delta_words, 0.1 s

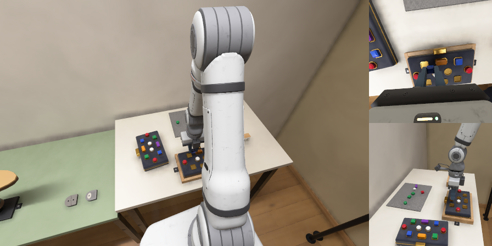R 42 685 470, 0 100 2, 98 0 22, 18. Base. Camera 778, 0 73 68, 100 0 0

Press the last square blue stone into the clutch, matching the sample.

R left 1 down 6 near 44 tipnear 1 ccw 2 close 18 B500500500
